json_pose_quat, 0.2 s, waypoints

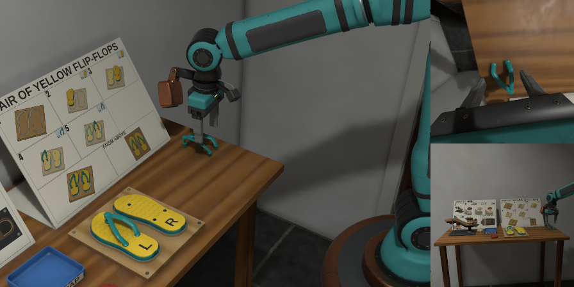R 626 146 67, 0 0 -100, 2 100 0, 74. Camera 108 1208 827, 35 -75 -56, -90 -43 1
{"arm": {"position": [0.626, 0.146, 0.067], "rotation": [0.002, 0.009, 1.000, -0.001], "gripper": 0.074}}

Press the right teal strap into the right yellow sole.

{"arm": {"position": [0.626, 0.146, 0.050]}}
